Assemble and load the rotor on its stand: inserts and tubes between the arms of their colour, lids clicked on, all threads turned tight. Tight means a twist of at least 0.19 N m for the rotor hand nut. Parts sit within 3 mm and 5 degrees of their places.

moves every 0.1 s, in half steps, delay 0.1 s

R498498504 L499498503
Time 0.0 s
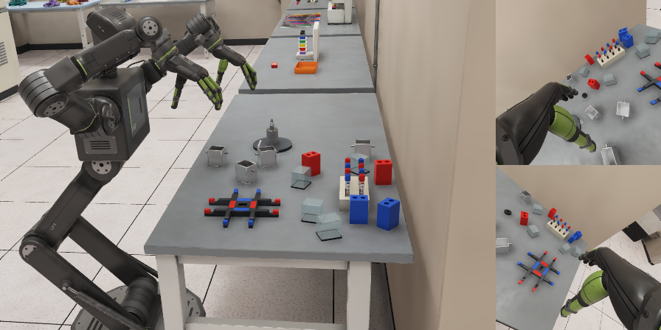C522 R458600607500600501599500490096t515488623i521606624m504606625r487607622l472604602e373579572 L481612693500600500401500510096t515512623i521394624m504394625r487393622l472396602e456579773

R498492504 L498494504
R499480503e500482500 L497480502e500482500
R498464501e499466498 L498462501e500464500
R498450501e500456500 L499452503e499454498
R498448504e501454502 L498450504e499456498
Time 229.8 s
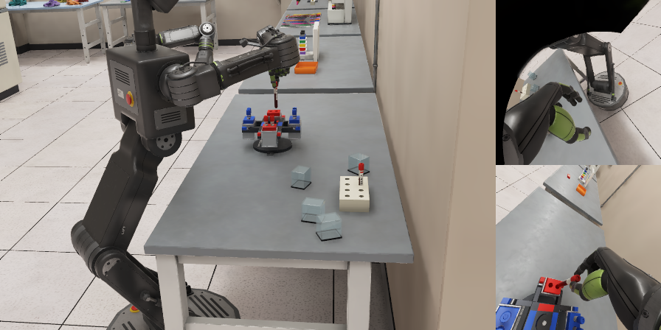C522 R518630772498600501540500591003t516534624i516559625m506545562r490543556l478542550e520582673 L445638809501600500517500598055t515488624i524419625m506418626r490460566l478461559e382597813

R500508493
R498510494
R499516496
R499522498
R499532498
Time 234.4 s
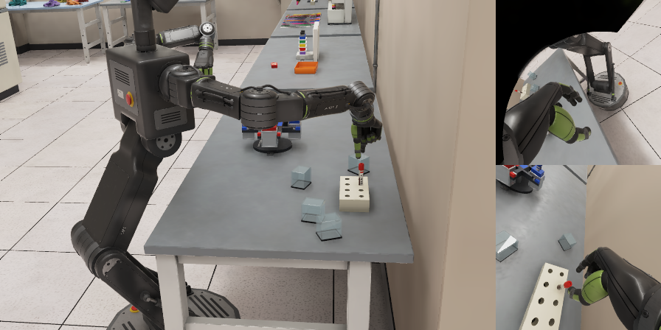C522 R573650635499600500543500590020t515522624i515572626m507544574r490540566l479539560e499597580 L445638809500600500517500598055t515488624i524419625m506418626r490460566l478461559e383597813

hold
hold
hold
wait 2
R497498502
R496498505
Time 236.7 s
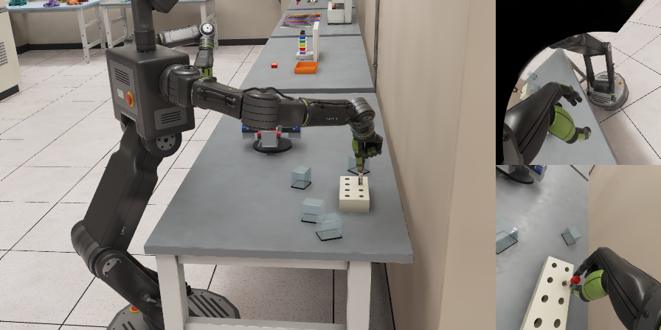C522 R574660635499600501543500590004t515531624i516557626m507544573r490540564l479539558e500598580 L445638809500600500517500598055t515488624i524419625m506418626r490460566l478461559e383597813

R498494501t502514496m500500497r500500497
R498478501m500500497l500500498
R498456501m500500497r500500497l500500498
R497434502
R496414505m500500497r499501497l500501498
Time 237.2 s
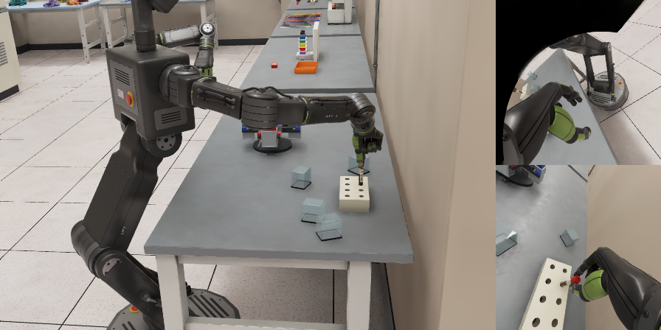C522 R574656635499600501543500590004t515531624i516557626m507544568r491540560l479539554e499598580 L445638809500600500517500598055t515488624i524419625m506418626r490460566l478461559e383597813

R491396515
R485388529i502487495m500500497l500501498
R478390547
R472402564m500501498r500501499l500501499
R464414581
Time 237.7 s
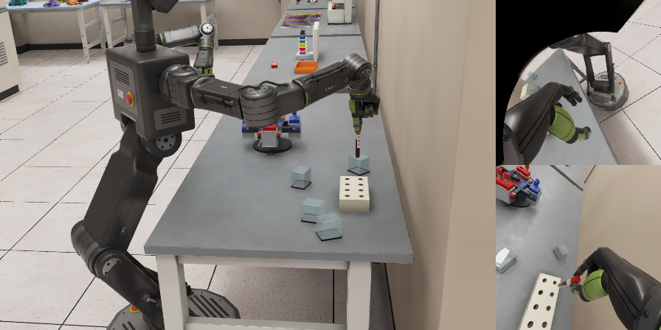C522 R571629641500600501543500590004t515531624i516557626m507544564r490541557l479540552e500595581 L445638809500600500517500598055t515488624i524419625m506418626r490460566l478461559e383597813

R461428590e530478531
R457440599m500500499r500501499
R453452604500498500500
R453464607
R451472608
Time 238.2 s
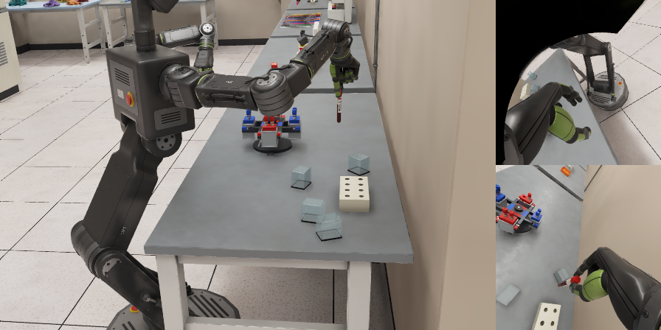C522 R560610666499600500542500591004t515531624i516557626m507545563r490542556l478541551e509590589 L445638809500600500517500598055t515488624i524419625m506418626r490460566l478461559e383597813

R451480608e538472559
R452484610
R451488611
R450494609503498501500
R450496609e530474583
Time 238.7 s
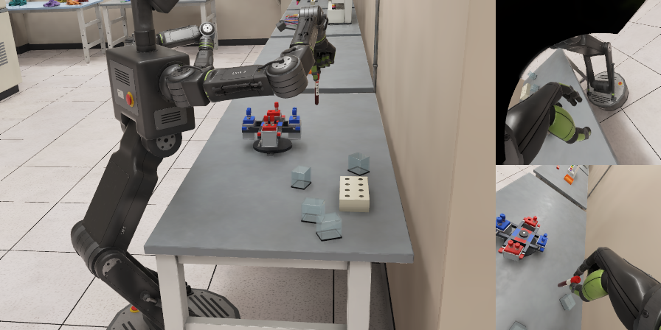C522 R546605697499600500542501591004t515531624i516557626m507545563r490542556l478541551e519583606 L445638809500600500517500598055t515488624i524419625m506418626r490460566l478461559e383597813

R451498611e527472592
R451498611e522474596
R451498608e515478600
R451496608e507478603
R453498607e501480607
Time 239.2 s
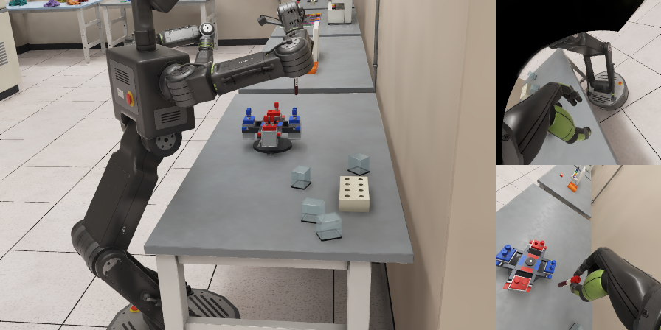C522 R532605728498600500541500591004t515531624i516557626m507545563r490542556l478541551e525576632 L445638809500600500517500598055t515488624i524419625m506418626r490460566l478461559e382597813

R453498607e493484610
R453502607e484488608
R453516604e478494605
R456530598502498499500
R464554576
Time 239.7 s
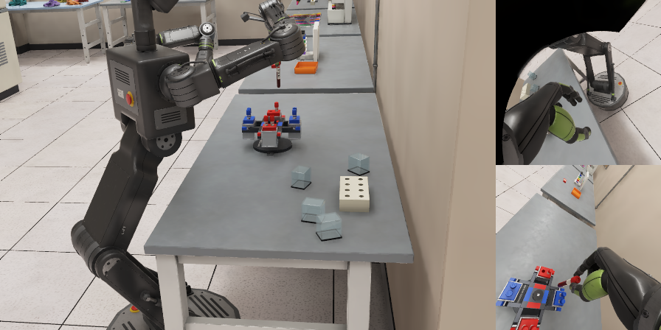C522 R519607759498600500541501591004t515531624i516557626m507545563r490542556l478541551e521572661 L445638810500600500517500598055t515488624i524419625m506418626r490460566l478461559e382597813

R476572551
R487574528
R493566512
R497550502
R497538499e501514504
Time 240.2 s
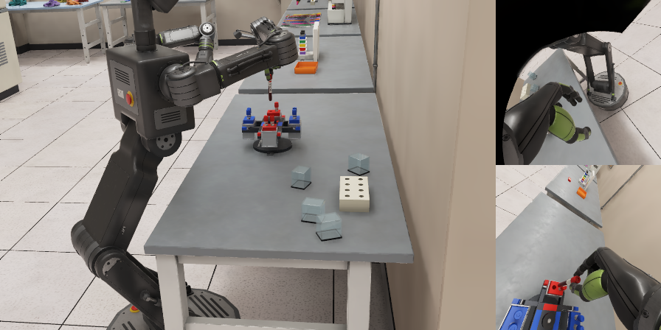C522 R512625773498600500540500592004t515531624i516557626m507545563r490542556l478541551e519580674 L445638810500600500517500598055t515488624i524419625m506418626r490460566l478461559e382597813

R498520497
hold
hold
Rt503514496i502488496r500501500
hold
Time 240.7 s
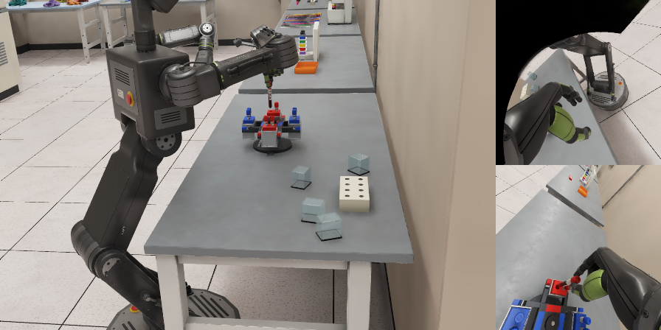C522 R512630773498600501540500592004t515531624i516557626m507545563r490542556l478541551e519582675 L445638810501600500517500598055t515488624i524419625m506418626r490460566l478461559e382597813

hold
R499498496
R500498493
hold
hold
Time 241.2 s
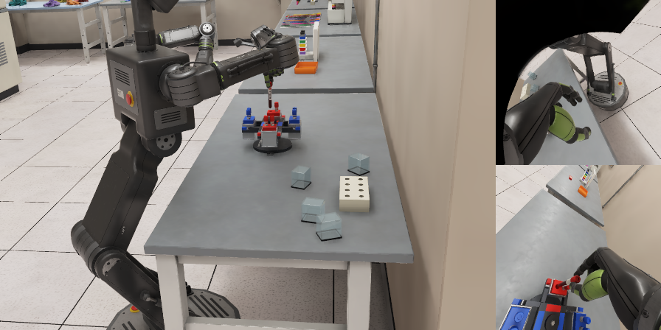C522 R512630773498600501540500592004t516532624i516557626m507545563r490543556l478541551e520582674 L445638810501600500517500598055t515488624i524419625m506418626r490460566l478461559e382597813

hold
R499506498
R499514498501500497500
R501520497
R501524497
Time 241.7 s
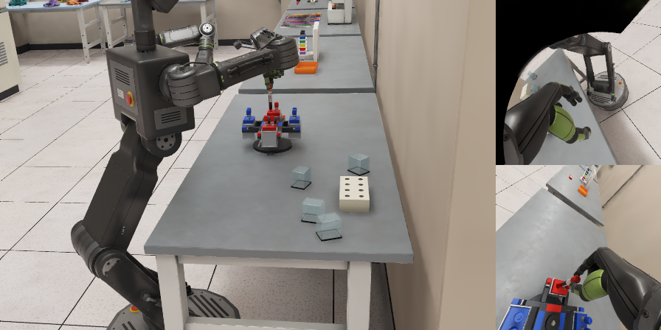C522 R512633773499600501540500592004t516532624i516557626m507545563r490543556l478541551e520583674 L445638810500600500517500598055t515488624i524419625m506418626r490460566l478461559e382597813

R501532497
R499540496
R498542497
R499540496
R498536497
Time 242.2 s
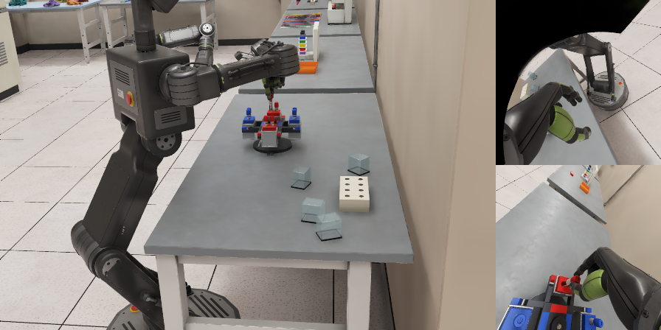C522 R513643773499600501540500591004t516532624i516557626m507545563r490543556l478541551e520589675 L445638810500600500517500598055t515488624i524419625m506418626r490460566l478461559e382597813

R498530497
R499522498
R499514498e498502504
R499506496
hold
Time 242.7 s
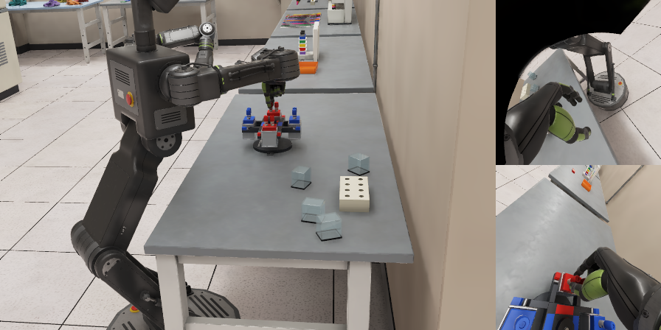C522 R513650773499600501540499592004t516532624i516557626m507545563r490543556l478541551e520592675 L445638810500600500517500598055t515488624i524419625m506418626r490460566l478461559e382597813

hold
hold
Rt500507498i501493498
R499496498t499500500i500499500
Rt500498500i500502500
R498494497t501496500i500504500
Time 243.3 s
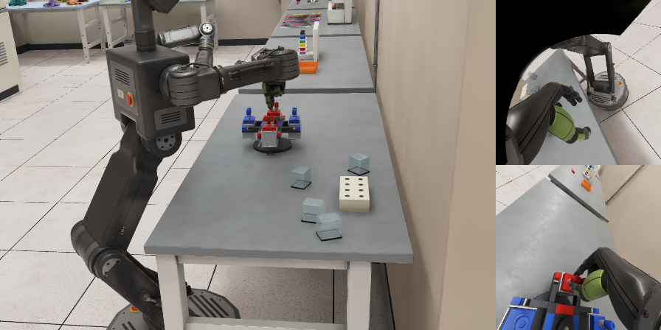C522 R513650773499600501540500591006t515531624i516558626m507545563r490543556l478541551e520592675 L445638810501600500517500598055t515488624i524419625m506418626r490460566l478461559e382597813

R499484496t500492500i499511499m500500502r500499502l500499501
R501474497m500497504r500500504l501497503
R499466498t499499500i499505499m500500505r500499504l501498505
R499462498m500498505l500499503
R498476497i500499500m500500503r500497504l500500502
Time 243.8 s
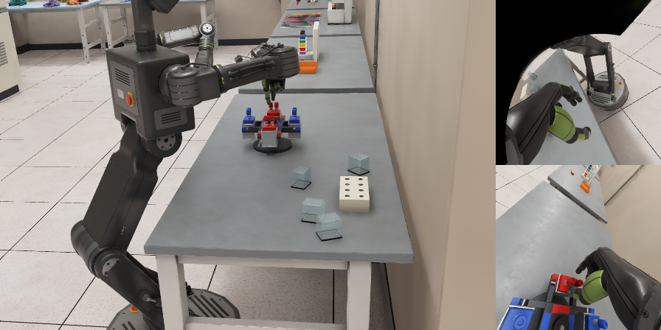C522 R513644773499600501540499592016t515524624i515568625m507544567r490542560l479539555e520590675 L445638809500600500517500598055t515488624i524419625m506418626r490460566l478461559e382597813

Rm499500502r500498504l500500502
Rm499500502r500499504
R501496497m500500502l501500502
Rm500501504
Rt500496501i500505501m500501508
R498498497t500485502i501517502m499502522
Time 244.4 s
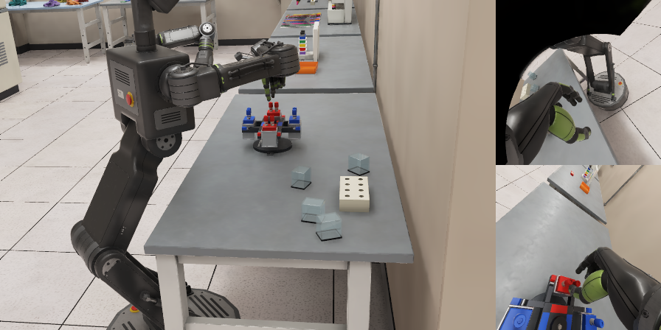C522 R513643773499600501540500592014t515526624i515568625m506543571r490540565l479539558e520589675 L445638810500600500517500598055t515488624i524419625m506418626r490460566l478461559e382597813

Rt500472501i504528501m498522543l500500501
Rt500468498i508529498m497552545r500500501
Rt500477496i506520496m501559527
Ri505509498m502537507
Rm502517500
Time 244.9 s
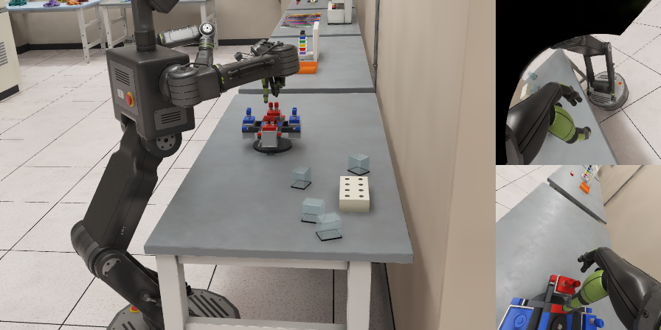C522 R513643773499600501540500592089t515492624i522603625m504589626r490540566l479539559e520589675 L445638810500600500517500598055t515488624i524419625m506418626r490460566l478461559e382597813

Rm501506500
Rt500499500
hold
hold
hold
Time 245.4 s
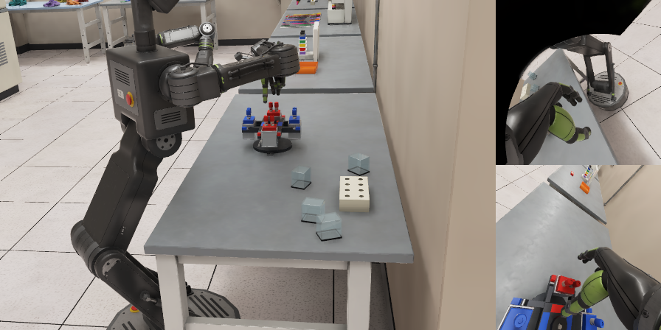C522 R513643773499600501540500592096t515487623i524606624m506606626r490540566l479539559e520589675 L445638810500600500517500598055t515488624i524419625m506418626r490460566l478461559e382597813

R511496481500502500500t500512502i500485501m500488500
R527496461500504500500
R542496439501506502500t500512501i500488500m500489500
R551496424501510502500t500509500e522494431
R561496410500512500500t500502500i500497500m500496500
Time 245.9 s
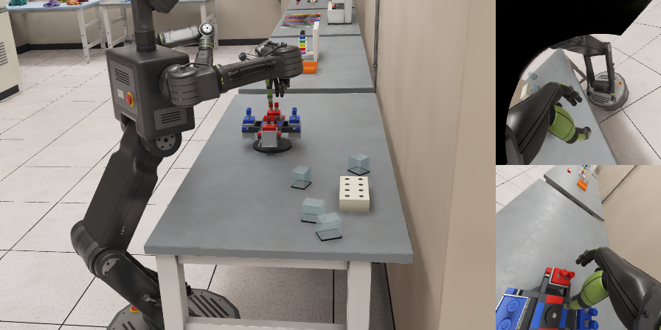C522 R518642766499600501543500590077t515500625i524590625m506594626r490540566l479539559e523589667 L445638810501600500517500598055t515488624i524419625m506418626r490460566l478461559e382597813

R569496400500514500500t500502499m500495499
R571500396498516501500t500502500m500495500
R570500399498518501500m500497500e505500409
R570498399500520500500t500503500i500498500m500498500r500500499e499498410
R572498398500520500500t500501500i500499500m500499500r499500500e494504418
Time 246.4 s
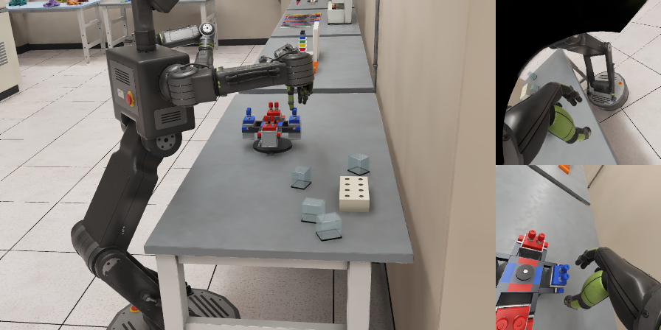C522 R537642740499600501555500583067t515505625i524588625m506588625r490540566l479539559e528589642 L445638809500600500517500598055t515488624i524419625m506418626r490460566l478461559e382597813

R571500396498520501500t500503500i500498500m500498500r500500499e489504421
R571502396500518500500t500499500i500501500m500501500r500500501e486508428
R571506396500518500500t500499500m500501500r500500501e483508430
R570510399500520500500r500500501
R572518398499520498500r500500499
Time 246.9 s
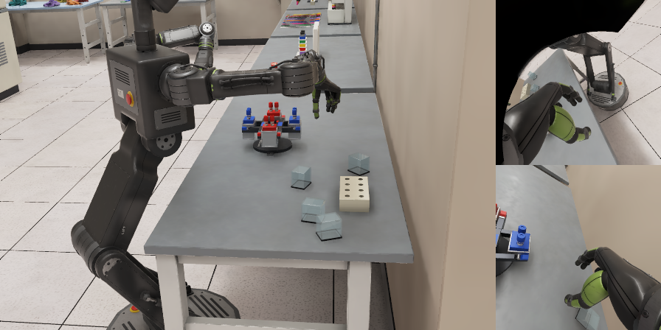C522 R558643712499600502570500572065t515507625i524587625m506587625r490540566l479539559e525590619 L445638809501600500517500598055t515488624i524419625m506418626r490460566l478461559e382597813

R568526403499518498500r500500499
R562538409500516500500
R554546422500512500500e487514473
R540554440500510500500
R526558459500508500500
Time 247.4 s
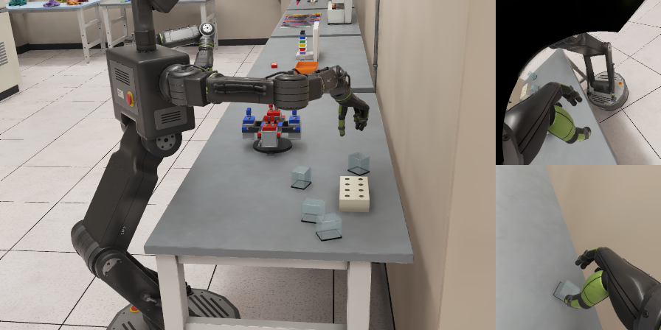C522 R577652687499600502580500560066t515506625i524587625m506587625r490540566l479539559e520595606 L445638809500600500517500598055t515488624i524419625m506418626r490460566l478461559e382597813

R512552478499506498500
R505540490499504498500
R501522497
hold
hold
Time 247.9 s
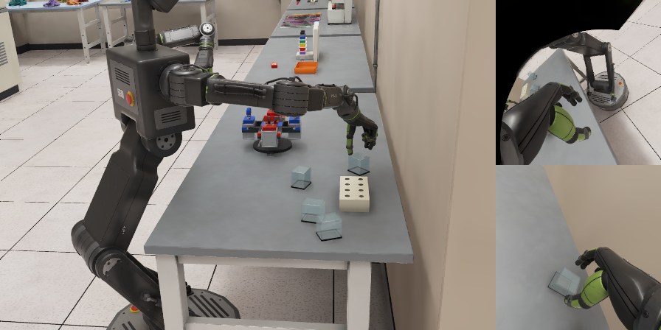C522 R581665681499600501583500555066t515506625i524587625m506587625r490540566l479539559e520599605 L445638809500600500517500598055t515488624i524419625m506418626r490460566l478461559e382597813

R497496499
hold
hold
hold
R497498502
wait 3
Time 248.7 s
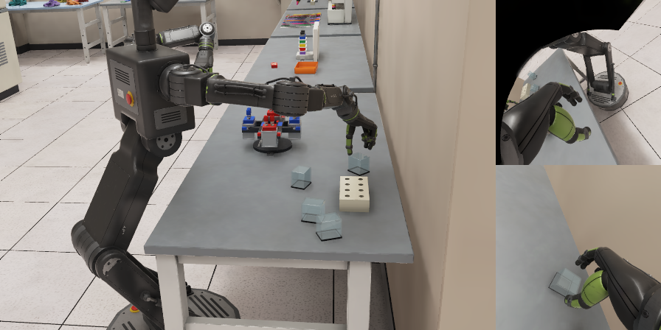C522 R581665682499600501583500555066t515506625i524587625m506587625r490540566l479539559e520599605 L445638809500600500517500598055t515488624i524419625m506418626r490460566l478461559e382597813

R500510500t500503500i500495500m500495500
R501522502
R500532500t500503500i500495500m500495500
R499536498t500503500i500495500m500495500
R497526499t500503500i500495500m500495500
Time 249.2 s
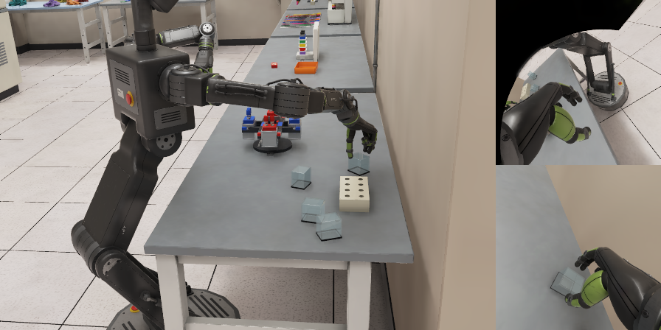C522 R581670682499600501583500555058t515509625i524582625m506582625r490540566l479539559e520601607 L445638809500600500517500598055t515488624i524419625m506418626r490460566l478461559e382597813

R497514499t500504500i500495500m500495500
Rt500504500i500495500m500495500
Rt500504500i500495500m500495500
Rt500504500i500495500m500495500
Rt500505500i500495500m500495500
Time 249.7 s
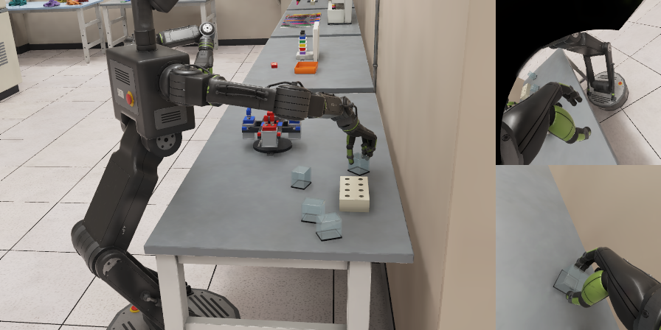C522 R581674682499600501583500555045t515514625i524575625m506574625r490540566l479539559e520602607 L445638809500600500517500598055t515488624i524419625m506418626r490460566l478461559e382597813

Rt500502500i500499500m500499500
Rt501520496i499492498m500492497r500500499l500501499
Rt503539488i498483495m499483493r500500497l500501498
R499496498t505550480i497476492m499477490l501500497
R497478499500502500500t505548481i497475492r500500497l501501497
R497456499500504500500t505549479i497473491m499474489r500500497e502478499
R496432505500508500500r500500497l500500498
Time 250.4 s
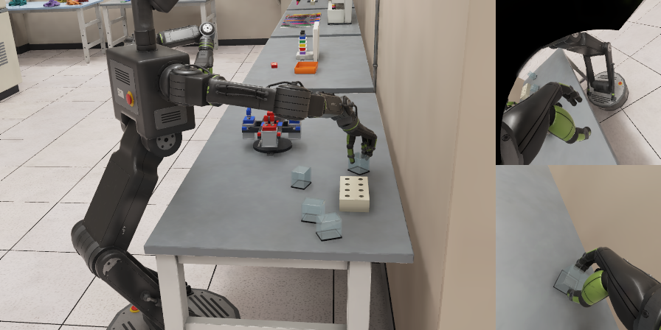C522 R581672682499600501584500555039t515518624i523572625m506572625r490540563l479539556e520602607 L445638809500600500517500598055t515488624i524419625m506418626r490460566l478461559e382597813

R490414511500514500500m500474489r500500497l500500498
R482398524500518500500
R472392537500522500500r500501497l500501498
R459398558500526500500
R447414573498528501500e522458560
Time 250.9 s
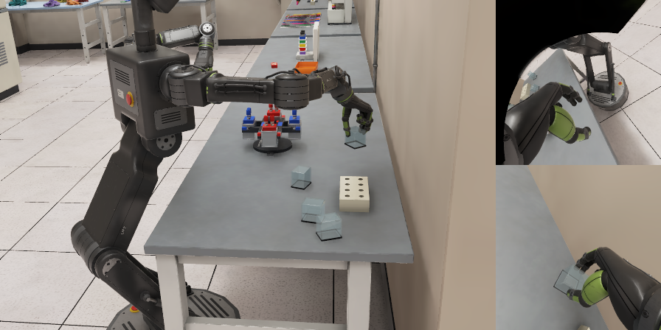C522 R578649687500600502591500542039t515518625i522572625m505572625r490540559l479540553e521593607 L445638809500600500517500598055t515488624i524419625m506418626r490460566l478461559e382597813

R439436585498528501500r500501499l500501499e525458579
R434456596500530500500e524466592
R429476599500530500500e522476610
R427486600500530500500t504549479r499501499l500500499e514480617
R429494599500528500500e505484625
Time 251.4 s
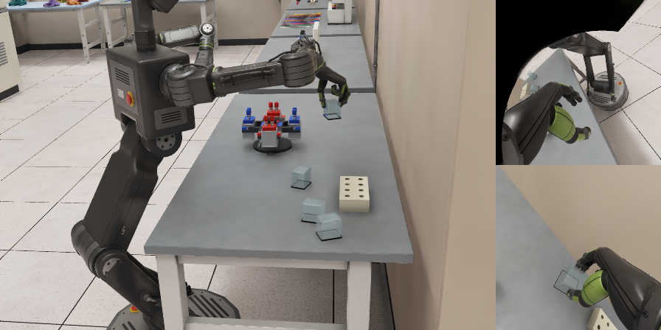C522 R560633711500600501599500516039t515518625i522572625m505572625r490541557l478542551e526584629 L445638809500600500517500598055t515488624i524419625m506418626r490460566l478461559e382597813

R429496599501526502500e496490629
R434498593501524502500e486494621
R439500583500520500500
R448500570500516500500
R458500556500512500500
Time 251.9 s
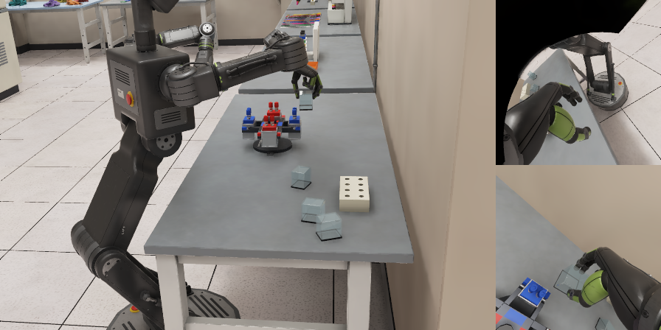C522 R541633737499600501600501492039t515518625i522572625m505572625r490542556l478542551e524581662 L445638810500600500517500598055t515488624i524419625m506418626r490460566l478461559e382597813

R469502540
R479504526503504501500
R489502512
hold
hold
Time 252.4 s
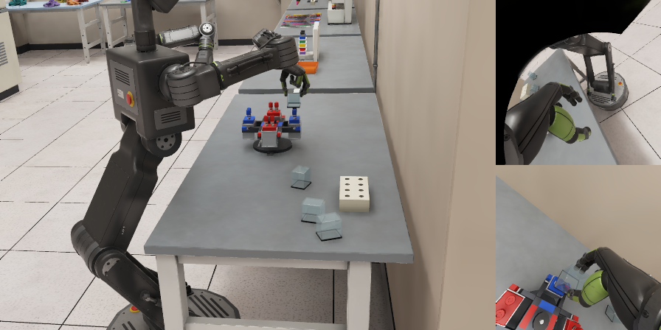C522 R534634748499600501599501485039t515518625i523572625m505572625r490542556l478542551e519583675 L445638810501600500517500598055t515488624i524419625m506418626r490460566l478461559e382597813

hold
hold
hold
R501498494
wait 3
R501508497500498500500
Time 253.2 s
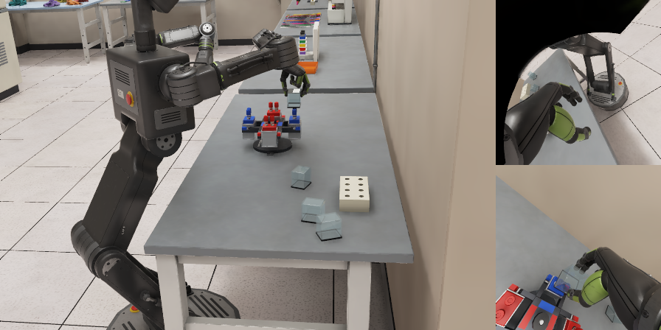C522 R534634748499600502599501485039t515518625i523572625m505572625r490542556l478542551e519583674 L445638809500600500517500598055t515488624i524419625m506418626r490460566l478461559e382597813

R501520497502496499500
R501526497e501508502
R499530498
R498530497
R498530497t503549479r500501500
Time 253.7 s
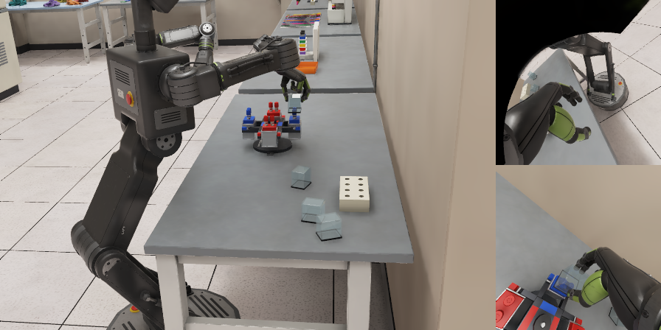C522 R534640748499600502599501487039t515518625i523572625m505572625r490542556l478542551e520585674 L445638809500600500517500598055t515488624i524419625m506418626r490460566l478461559e382597813

R499524496
R501520497
R499520498
R498522497
R499524496
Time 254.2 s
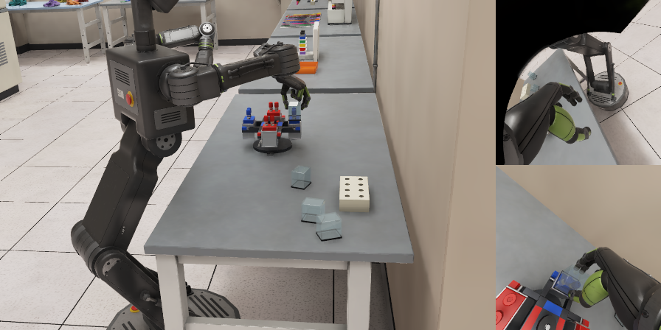C522 R534647748499600502599501487039t512518624i523572625m505572625r490543556l478542551e520589675 L445638809501600500517500598055t515488624i524419625m506418626r490460566l478461559e382597813

R501518497
R499522496
R499526496
R499530496t508550479
R499532496
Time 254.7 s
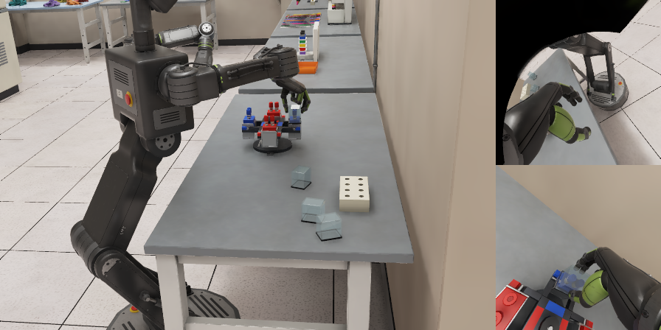C522 R534650748500600503599500486039t512517624i523571625m505572625r490543556l478542551e520591675 L445638809501600500517500598055t515488624i524419625m506418626r490460566l478461559e383597813

hold
R497530495
R498522494
R499512496
R499504496
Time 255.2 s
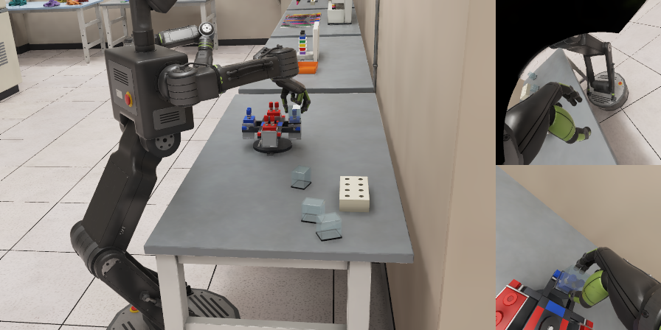C522 R534650748500600503599500487039t512517624i523571625m505571625r490543556l478542551e520591675 L445638809501600500517500598055t515488624i524419625m506418626r490460566l478461559e383597813

R497500495e498492504
R497500495
hold
hold
hold
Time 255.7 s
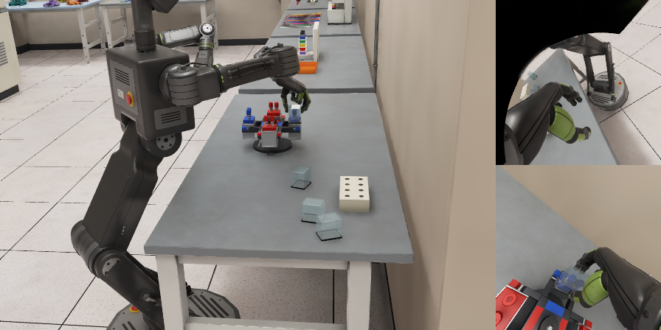C522 R534649748499600502599501487039t512517624i523571625m505571625r490543556l478542551e520590675 L445638810500600500517500598055t515488624i524419625m506418626r490460566l478461559e383597813

R499500496t505540487i499481495m500481493
R499498496t502514498i500493499m500493498
Rt500499500i500501500m500501500
Rt500497500i499503500m500503500
Rt500496500i499505500m500505500
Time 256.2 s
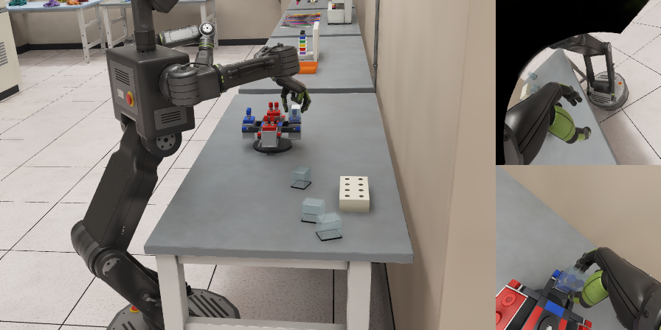C522 R534649748499600502599501487043t513515625i523572625m506573625r490543556l478542551e520590675 L445638810501600500517500598055t515488624i524419625m506418626r490460566l478461559e382597813

R498496497t501486499i500517500m500517500r500498503l501499504
R498478497t502489499i501514500m500513500r500497504l500499503
R501460490500498500500t502495500i501508500m500508500r500498506l501498505
R505454461500494500500t501501500l500499503
R511462426500488500500t500503500l500500503
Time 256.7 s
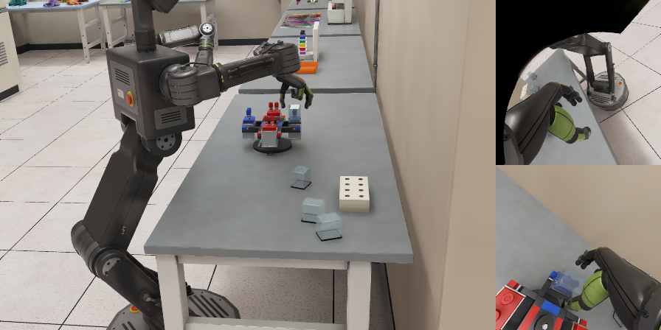C522 R534644747499600502599501488069t515504624i524588625m506588625r490540561l478540555e521588674 L445638810501600500517500598055t515488624i524419625m506418626r490460566l478461559e382597813

R518474395500482500500t500502500r500500502l500500503e529482388
R521488379500478500500r500500502l501500502e524488368
R521496372500474500500r500500502e512494354
R519498375498472501500r500500502l501500501
R516498378498470501500
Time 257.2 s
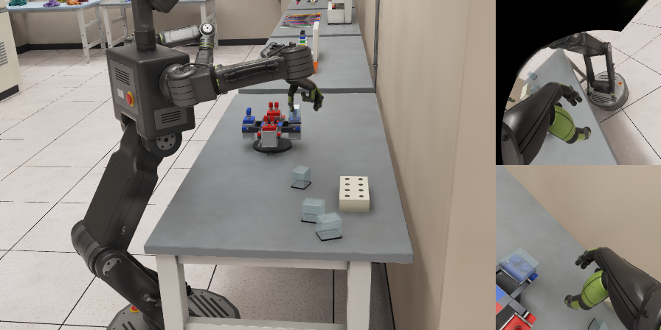C522 R540640717500600502600500508067t515506624i524587626m506588625r490540565l479540558e527583642 L445638809500600500517500598055t515488624i524419625m506418626r490460566l478461559e382597813

R513500374500468500500
R509500370500468500500
R504498371498468501500
R500498371498466501500
R497498371501464502500
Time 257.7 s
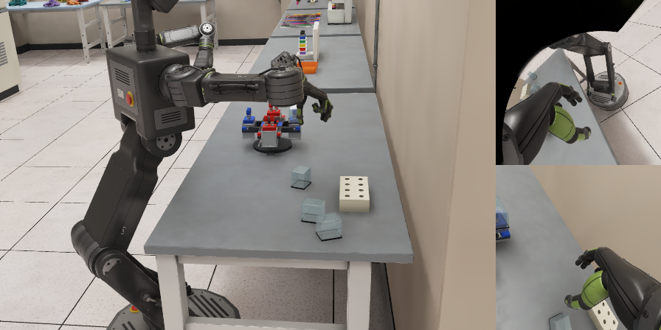C522 R543640682499600501592500538067t515506624i524587626m506588625r490540566l479540559e516590599 L445638809500600500517500598055t515488624i524419625m506418626r490460566l478461559e382597813

R494498373500466500500
R488500372500466500500
R485500374498464501500e381538432
R482500373498464501500e388540449
R479502376500466500500e395538463
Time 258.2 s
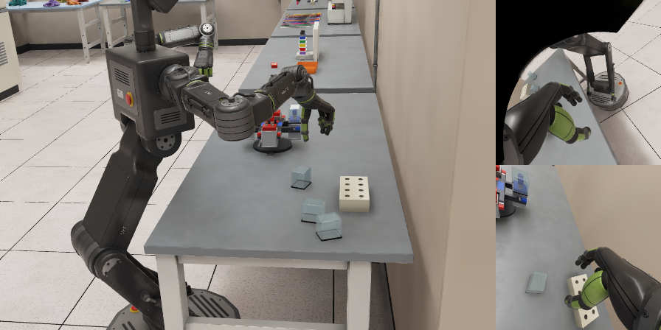C522 R541640647499600502575500567067t515506624i524587626m506588625r490540566l479540559e484600570 L445638809500600500517500598055t515488624i524419625m506418626r490460566l478461559e383597813

R479508376499468498500e409536478
R477518377499468498500e419532486
R477532384498468501500e438526493
R480548396498472501500
R484560413497476499500
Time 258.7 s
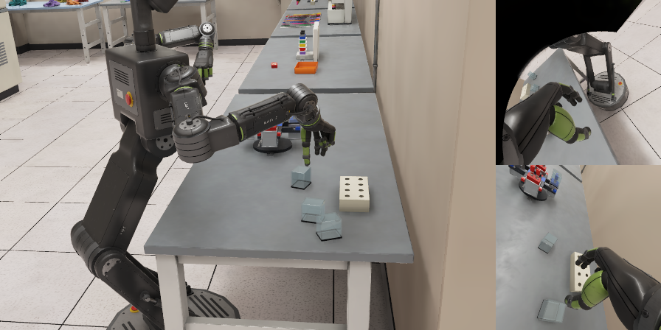C522 R536645614499600502552499585067t515506624i524587626m506588625r490540566l479540559e460609563 L445638809500600500517500598055t515488624i524419625m506418626r490460566l478461559e383597813

R488568438497480499500
R493566464500486500500
R495558482500490500500e499514503
R497544492497492499500e504512502
R499524498
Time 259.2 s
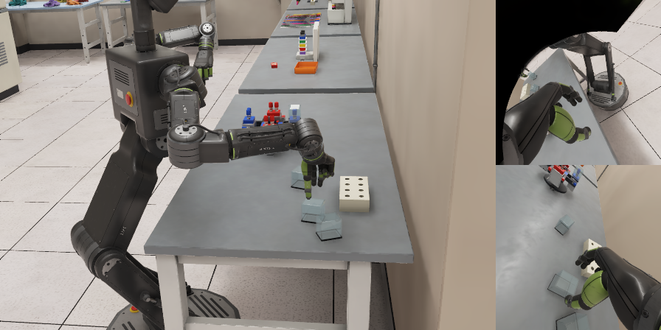C522 R534663601499600502539499592067t515506624i524587626m506588625r490540566l479540559e455613564 L445638809500600500517500598055t515488624i524419625m506418626r490460566l478461559e383597813

hold
hold
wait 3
R499498503
hold
R499498503
